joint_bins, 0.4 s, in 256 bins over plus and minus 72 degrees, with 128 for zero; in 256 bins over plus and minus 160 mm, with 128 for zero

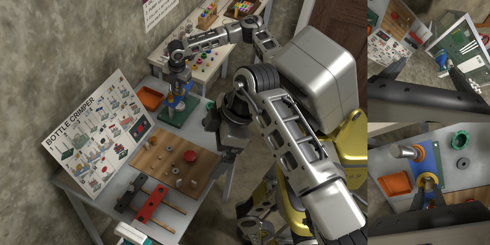R joints 69 81 -82 93 86 -78 -47, 391 -478 926, 0 0 -100, -85 52 0, 23. L joints -19 147 73 101 136 -97 64, 316 120 1349, 29 -1 -96, 0 100 -1, 110. Torso joints 463. Base. Camera 386 533 1953, -1 -63 -78, -100 3 0

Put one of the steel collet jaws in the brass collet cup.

128 128 128 128 128 128 128 87 128 128 128 128 128 128 128 255 128 128 128 128
